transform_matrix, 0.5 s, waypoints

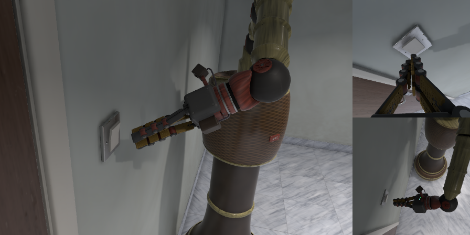R 441 -752 1312, -49 -72 -50, -43 69 -58, 0. Camera 954 -999 1609, -77 50 -40, 52 85 5
matrix: -0.759 -0.426 -0.493 0.441 0.074 0.695 -0.715 -0.752 0.647 -0.579 -0.495 1.312; gripper: 0.000

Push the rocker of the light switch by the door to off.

matrix: -0.759 -0.426 -0.492 0.417 0.074 0.695 -0.716 -0.772 0.647 -0.580 -0.496 1.308
